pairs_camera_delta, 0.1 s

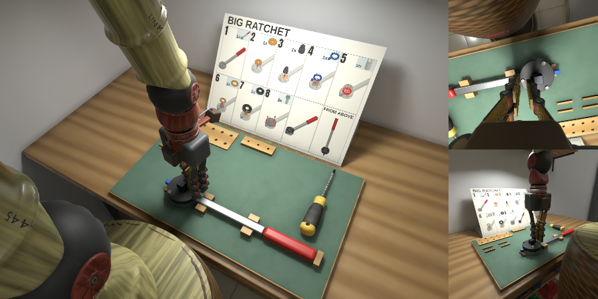R -68 85 715, 6 66 75, -76 -46 47, 14. Camera 654, -6 -66 -75

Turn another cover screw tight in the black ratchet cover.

position x=+0 y=+2 z=+0 rotation rx=-0.1 ry=+0.0 rz=+0.1 grip=-14
